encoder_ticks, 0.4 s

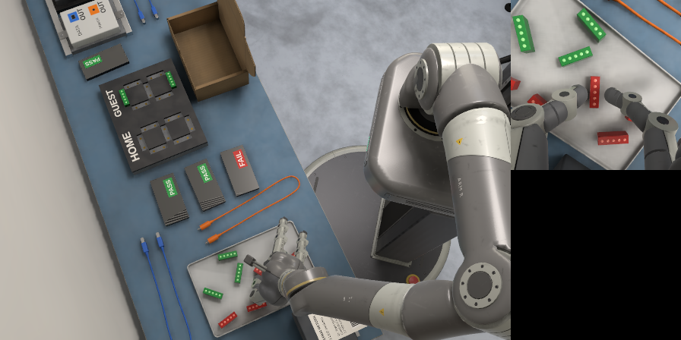R joints -105 69 -37 119 -113 -17 -45, 307 340 59, 35 -17 -92, -31 -95 5, 20, tips 0 -23 176, 30 125 157, 0 21 178, -30 125 157. Torso joints 943. Camera 285 505 1365, 8 -30 -95, -97 -25 0
856,2830,1626,3397,763,1851,1538,20,0,-23,176,30,125,157,0,21,178,-30,125,157,943

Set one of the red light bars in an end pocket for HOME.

867,2844,1645,3388,771,1876,1521,20,0,-22,176,30,125,157,0,21,178,-30,125,157,943
